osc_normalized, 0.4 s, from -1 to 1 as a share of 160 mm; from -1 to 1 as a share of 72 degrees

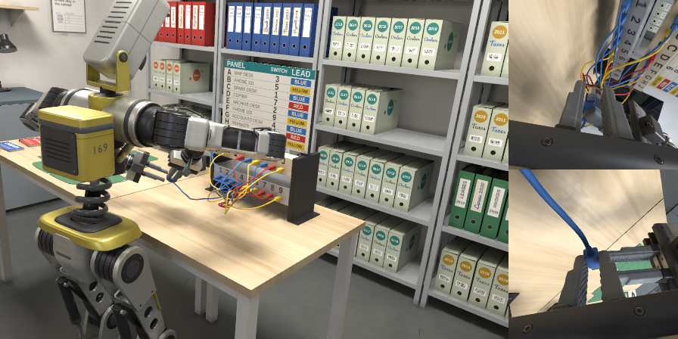R 355 36 131, 7 65 -76, -77 52 38, 15. L 361 83 127, 58 -73 -37, 31 -22 93, 20. Base. Camera -805 -940 647, 84 46 -30, 50 -86 7

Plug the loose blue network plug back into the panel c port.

[-0.003, -0.028, 0.059, 0.000, 0.000, 0.000, 1.00, 0.155, 0.311, 0.037, 0.031, 0.200, 0.136, 0.47, 0.000, 0.000, 0.000]
